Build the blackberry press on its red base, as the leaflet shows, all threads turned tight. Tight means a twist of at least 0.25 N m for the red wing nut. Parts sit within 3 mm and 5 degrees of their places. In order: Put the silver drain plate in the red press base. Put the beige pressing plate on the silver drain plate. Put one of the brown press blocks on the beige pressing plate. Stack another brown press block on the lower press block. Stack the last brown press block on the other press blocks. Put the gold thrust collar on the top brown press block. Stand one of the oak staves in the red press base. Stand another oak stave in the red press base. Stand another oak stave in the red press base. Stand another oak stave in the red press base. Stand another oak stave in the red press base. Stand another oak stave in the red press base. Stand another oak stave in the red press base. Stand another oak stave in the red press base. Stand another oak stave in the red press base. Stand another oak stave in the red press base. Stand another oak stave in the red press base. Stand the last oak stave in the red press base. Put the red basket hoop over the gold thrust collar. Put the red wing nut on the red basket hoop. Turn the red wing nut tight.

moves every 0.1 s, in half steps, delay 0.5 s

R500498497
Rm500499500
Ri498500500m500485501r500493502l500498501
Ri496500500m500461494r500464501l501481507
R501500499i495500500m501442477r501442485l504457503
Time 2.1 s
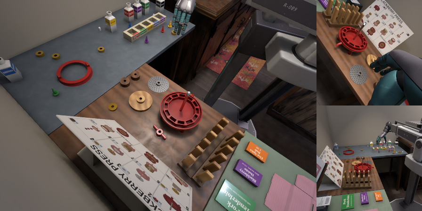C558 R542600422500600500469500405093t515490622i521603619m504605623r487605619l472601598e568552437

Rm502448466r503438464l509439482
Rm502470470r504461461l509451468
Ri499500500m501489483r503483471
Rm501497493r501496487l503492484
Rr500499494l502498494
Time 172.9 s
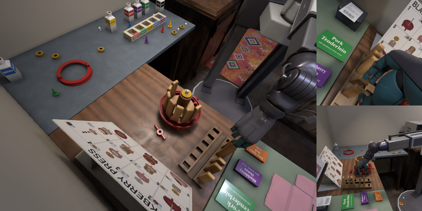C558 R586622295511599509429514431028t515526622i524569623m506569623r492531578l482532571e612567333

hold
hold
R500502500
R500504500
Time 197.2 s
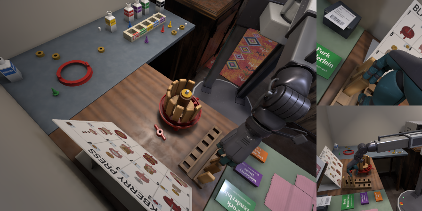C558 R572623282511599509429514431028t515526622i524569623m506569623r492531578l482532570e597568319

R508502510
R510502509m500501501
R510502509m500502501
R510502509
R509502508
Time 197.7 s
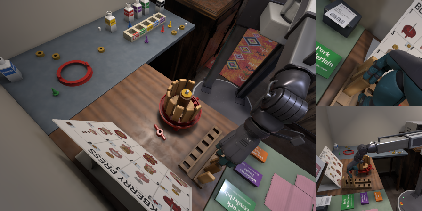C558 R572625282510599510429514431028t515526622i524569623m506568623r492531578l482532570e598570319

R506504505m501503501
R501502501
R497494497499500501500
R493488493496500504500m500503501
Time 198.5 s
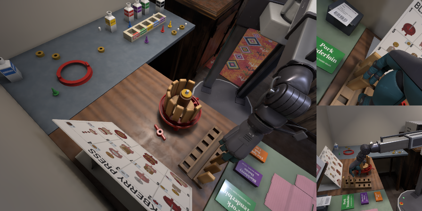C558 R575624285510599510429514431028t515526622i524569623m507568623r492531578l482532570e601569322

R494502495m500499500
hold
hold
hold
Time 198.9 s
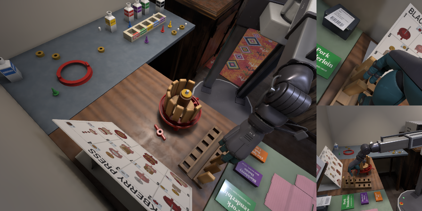C558 R573623283505600504429507430029t515526622i524569623m506570623r492531578l482532570e601569323

R500516500t500503500i500498500m500496500
R499530499501500501500t500504500i500497500m500495500
R499532499t500504500m500494500
R499528499500498500500t500504500i500497500m500495500
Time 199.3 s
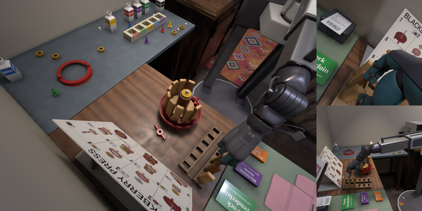C558 R572623281501600499428500430028t515526622i524569623m506569623r492531578l482532570e602571324

R500518500t500504500i500497500m500495500
Ri500497500m500494500
Rt500504500i500497500m500494500
Rt500504500i500497500m500494500
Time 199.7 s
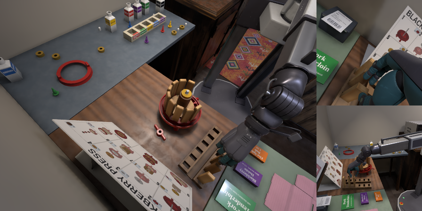C558 R571626281501600500428501430024t515528622i524568623m506566623r492531578l482532570e602574324

Rt500499500i500496499m500500499
hold
Ri500497500
Ri500500501
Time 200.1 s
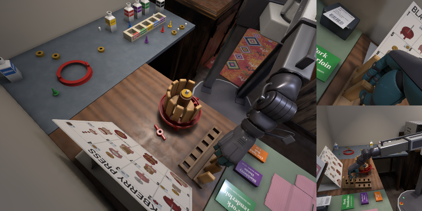C558 R571630281501600500429501429015t515532622i524565623m506560623r492531578l482532570e602577324

hold
Ri500498500
Ri500495499
Ri500495499
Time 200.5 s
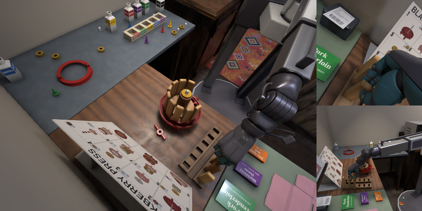C558 R571630281501600500429500429012t515532622i524560622m506558624r492531578l482532570e602577324

Ri500495498
Rt501510497i499497499m500497499
Rt502519494i498494498m500493497r500499496l501499497
Rt503525490i497491497m499490495l502499496
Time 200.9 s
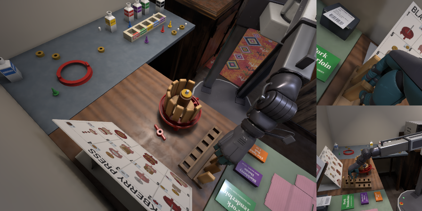C558 R571630281501600500429500430013t515531622i524560622m506558623r492531578l482532570e602577324

Rt503522491i497489496m499490495r500499496
Ri497488496r500499496l502499496
Rr500499496l501499496
Rr500499496l501499496
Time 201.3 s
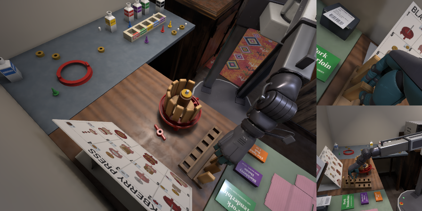C558 R571630281501600500429500430011t515530622i525555621m506558623r492531578l482532570e602577324

Rt502520491r500499496l501499500
hold
hold
hold
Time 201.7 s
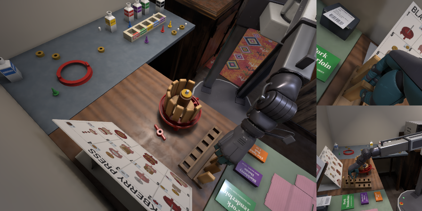C558 R571630281501600500429500430008t515534622i523557622m506557622r492530574l483531566e602577324

hold
hold
hold
hold
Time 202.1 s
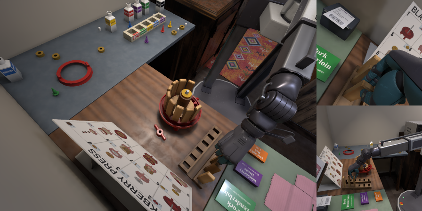C558 R571630281501600500429500430008t515534621i523557622m506557622r492529571l484529563e602577324

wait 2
R500476500
R497452506
R491450537500502500500
R482458570500504500500
R481464590500504500500
R478470596500504500500
R476474599500504500500
R476476599500504500500
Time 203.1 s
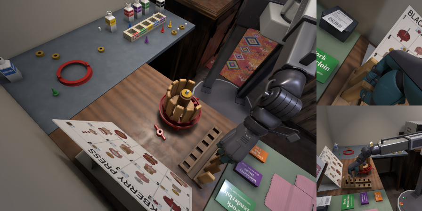C558 R571625282501600500429500429008t515534621i523557622m506557622r492529571l484529563e602573324

R477478598500504500500
R478480596500504500500
R477482598500504500500
R476486599501506501500
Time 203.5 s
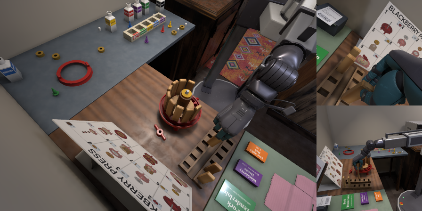C558 R568618297500600499427500431008t515534621i523557622m506557622r492529571l484529563e600566341

R477492598
R479500592501504499500
R482514570501504499500
R489524542
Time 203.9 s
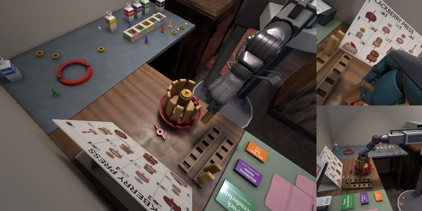C558 R562612322500600498425499434008t515534621i523557622m506557622r492529571l484529563e598562361

R495518517
hold
R499500499
hold
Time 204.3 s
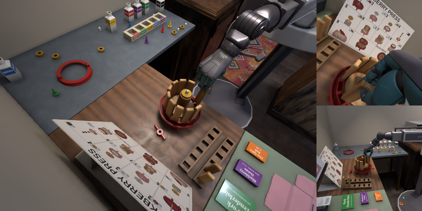C558 R557610344500600498423499436008t515534621i523557622m506557622r492529571l483529563e596560380

R500500497500502500500
R497502495499508499500
R493502493499512499500
R493504493499512499500
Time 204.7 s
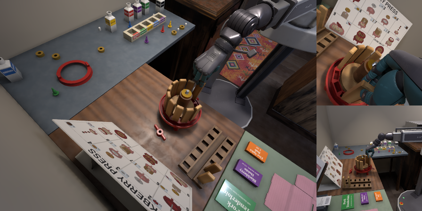C558 R556613350500600498422499437008t515534621i523557622m506557622r492529571l483529563e595563384

R497504495499510499500
R497508497
R499512499
R500518497
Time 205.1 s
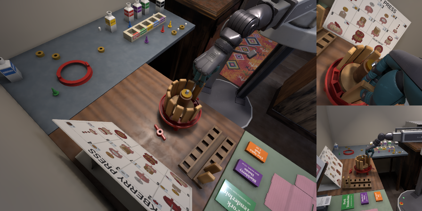C558 R555613349501600498420499440008t515534621i523557622m506557622r492529571l483529563e595563384

R501522499
R501520499
R499516499
R499510499
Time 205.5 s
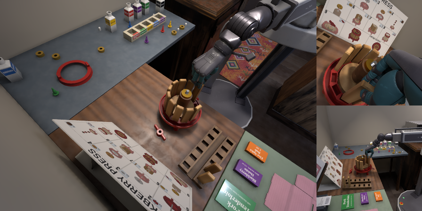C558 R554615349501600497417499445008t515534621i523557622m506557622r492529571l483529563e595564382

hold
hold
hold
hold
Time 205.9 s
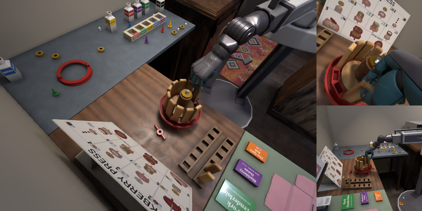C558 R555619349501600497417499445008t515534621i523557622m506557622r492529571l483529563e595567382

R500500497
R501500496
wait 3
R499502499t501510496i499494498m500495498r500500499l500500501
Rt500499500i500499500m500499500r500500499l500500499
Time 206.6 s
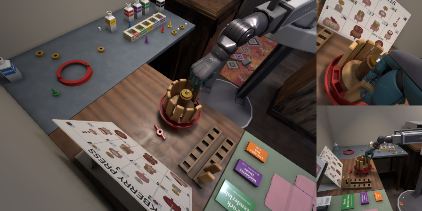C558 R555620349501600497417499445008t515534621i523557622m506557622r492529571l483529563e595568382

Ri500501500m500501500r499500500l501500500
R500500497m500501500r499500500l501500500
Rt500500499i500501501m500501500r500500501
R501496499i500501501m500501500r501500500
R500478500t500496500i500506501m500505500l500500501
R500460494t501492500i500512501m500509500r499501503l500500502
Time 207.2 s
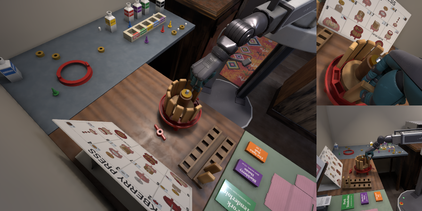C558 R555620349501600497417499445009t514533621i523557622m506558622r492529571l483529563e595568382

R501452474500498500500t501494501i500510501l499502505
R506454452500496500500m500505500r499502504l499502505
R509472424500494500500t500500501i500501499m500502500r500501503
R511492405500494500500t500501500r500501503l500501502
R512506397500494500500l500501502
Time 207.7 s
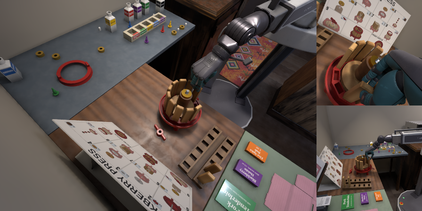C558 R555618349501600497417499445014t514531621i523560622m506560623r493529571l483529563e595566382

R512514400501492501500l500501503
R512518403501492501500
R509520406500492500500l500501502
R511520405500494500500
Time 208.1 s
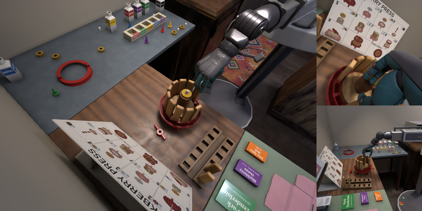C558 R556609339501600497418499442028t515525622i523569623m506568623r492531576l482531567e595559374

R513522402500494500500
R513524402500494500500
R510524402500492500500
R511526405500492500500
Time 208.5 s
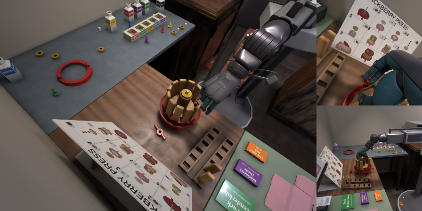C558 R559611317501600499421500438028t515526622i523569623m506569623r492531578l482532570e595561355

R511526410499494501500
R509524430499496501500
R505520453500496500500
R503512476
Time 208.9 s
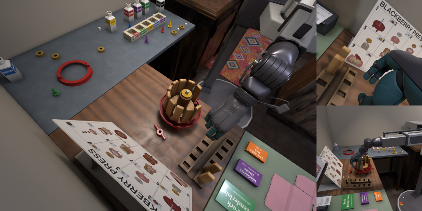C558 R561616296501600499424501434027t515526622i523569623m506569623r492532578l482532571e595565336

hold
R499500501
hold
hold
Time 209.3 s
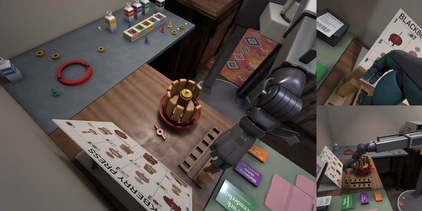C558 R564622277501600500428500431027t515526622i523569623m506569623r492532578l482532571e595570319

hold
hold
R499500501
hold
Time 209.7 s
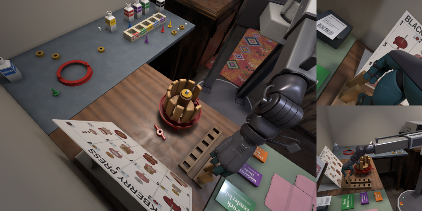C558 R564623274501600500428501430027t515526622i523569623m506569623r492532578l482532571e595571316

hold
hold
R500516500t500503500i500499500m500497500
R501530499t500505500i500498500m500496500
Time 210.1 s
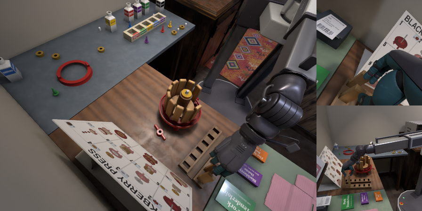C558 R564623274501600500428500430027t515526622i523569623m506569623r492532578l482532571e595571316

R500532497m500496500
R499528499t500504500i501498500m500496500
Rt500504500i501498500m500496500
R500506500i500498500m500496500
Rt500504500i500498500m500496500
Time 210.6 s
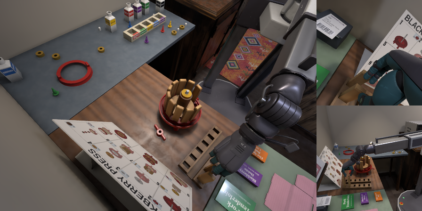C558 R564624274501600500428500430027t515527622i523569623m506568623r492532578l482532571e595572316

Rt499504500i500498500m500496500
Ri500497500m500495500
Rt500498500m500501500
Ri500497500
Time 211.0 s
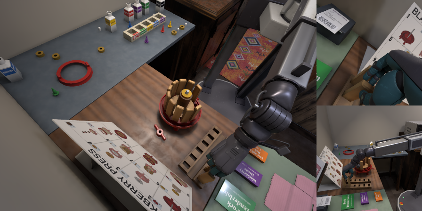C558 R564630274501600500428500430017t515532622i524566623m506563623r492532578l482532571e595577316

Ri500497500
hold
Ri500496499
Ri500495499m500499500
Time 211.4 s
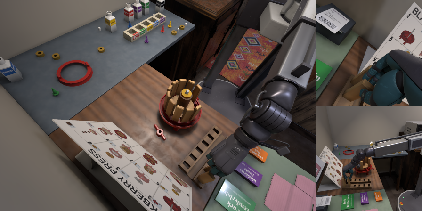C558 R564630274501600500428500430012t515535622i524564623m506560623r492532578l482532571e595578316

hold
Rt500502500i500504501
Rt501511497i499501500m500496498r500499498l501500499
Rt502519493i498496499m500492496r500499496l501499496
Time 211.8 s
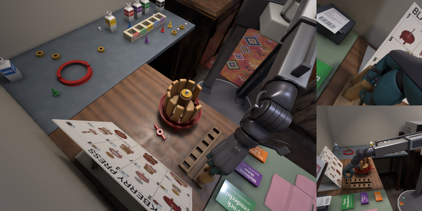C558 R564630274501600500428500430013t515533622i524560622m506561623r492532578l482532571e595578316

Rt502522490i498490497m499489494l502499496
Rt502519492i498489497m499489495r500499496l502499496
Rt501519492i498488497r500499496l502500496
Rr500499496l501499496
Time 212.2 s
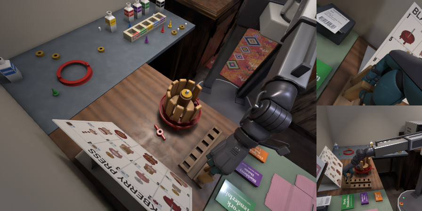C558 R564630274501600500428500430012t515532622i524557622m506560623r492532578l482532571e595578316

Rr500499496l501499496
Rt502520491i499490497r500499496l501499501
hold
hold
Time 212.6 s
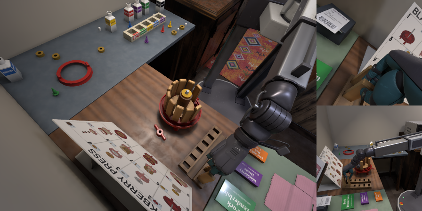C558 R564630274501600500428500430008t516537621i523560622m506559622r492531575l483531566e595578316

hold
hold
hold
hold
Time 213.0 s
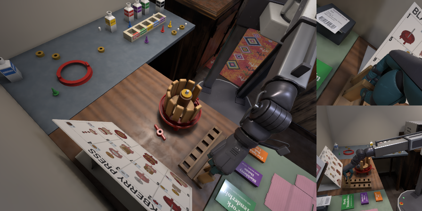C558 R564630274501600500428500430007t515536621i523559622m506559622r492529571l484530562e595578316

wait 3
R500476500
R499452507500502500500
R496448537500512500500
R495454571500522500500
R495464592500526500500
R493468601500526500500
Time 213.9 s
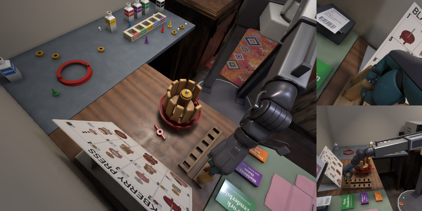C558 R564630274501600500428500430007t515536621i523559622m506559622r492529571l484530563e595578316

R491472602500526500500
R493476601500524500500
R492480590500522500500
R493482580501524501500
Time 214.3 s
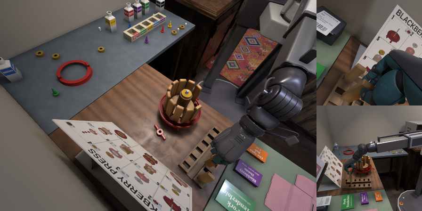C558 R563620282501600500423500437007t515536621i523559622m506559622r492529571l484530563e597569323

R493484585501526501500
R494486597500526500500
R493492601501526499500
R492500595503526500500
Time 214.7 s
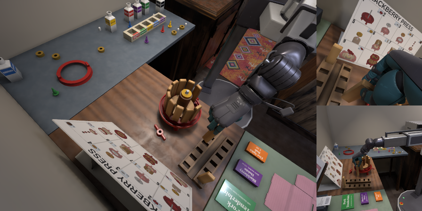C558 R562615301501600499413500451007t515536621i523559622m506559622r492529571l484530563e600563340

R494514573503520500500
R497524545503514500500
R497518521501508501500
hold
